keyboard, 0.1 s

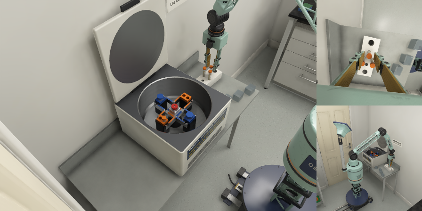R 269 1035 1176, 0 100 0, 74 0 -67, 40. Base. Camera 1167, -5 77 64, 100 6 0

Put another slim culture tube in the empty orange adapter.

> x40
